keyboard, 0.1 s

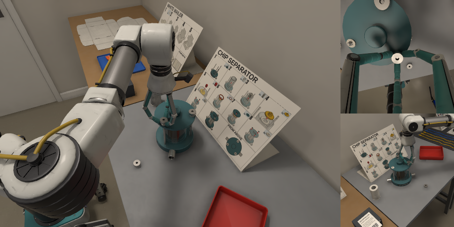R -30 534 485, 0 100 0, -37 0 -93, 22, tips 0 -17 198, 16 9 199, -14 8 199. Base. Camera 705, -1 72 70, 100 1 0

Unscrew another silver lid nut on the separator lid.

> x15
